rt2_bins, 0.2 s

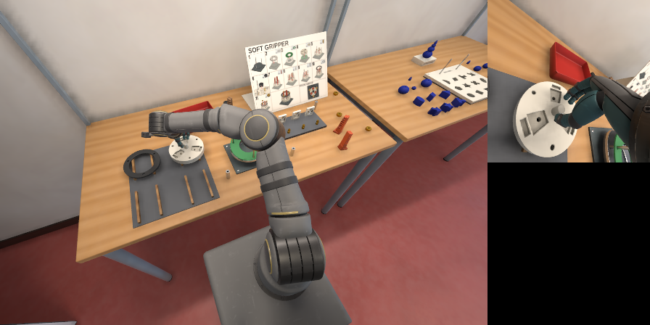R 601 145 70, 0 0 -100, 87 -50 0, 31, tips 13 17 104, 18 61 105, 4 62 105. Base. Camera 8 131 663, 55 -23 -80, -38 -93 0

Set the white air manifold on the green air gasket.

0 128 128 119 128 128 128 155 128 128 128 128 128 128 128 128 128 128 128 128
